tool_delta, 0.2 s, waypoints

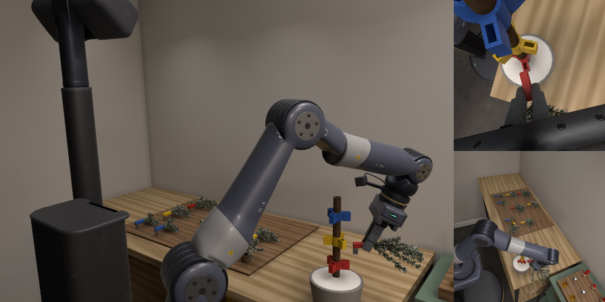R 335 416 909, -42 90 7, 17 1 99, 11. Base. Camera 590, -1 18 98, 100 4 0

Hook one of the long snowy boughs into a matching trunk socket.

R507498509500500500489 B500500500
